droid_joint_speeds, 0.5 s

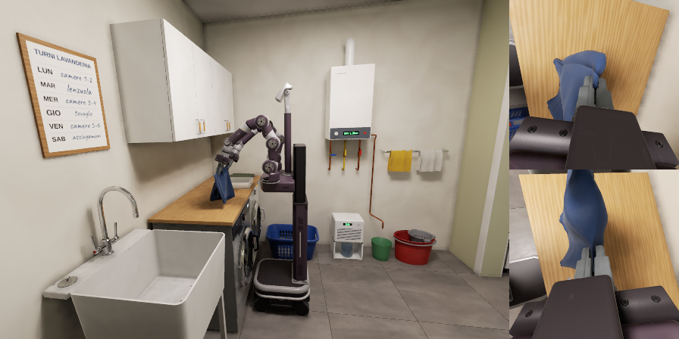R joints -24 -17 45 100 53 27 -111, 408 51 1164, 35 55 -76, 93 -9 36, 7. L joints 0 -8 21 115 -16 31 98, 425 221 1159, 37 14 -92, 93 -10 36, 7. Torso joints 775. Base. Camera -83 1735 1484, 16 -97 -19, -99 -15 -3

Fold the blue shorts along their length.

[-0.07, -0.06, -0.27, 0.19, -0.16, -0.02, 0.13, 0.96, 0.02, -0.05, -0.40, 0.29, 0.01, 0.04, 0.04, 0.95, -0.004, 0.000, 0.000, 0.000]
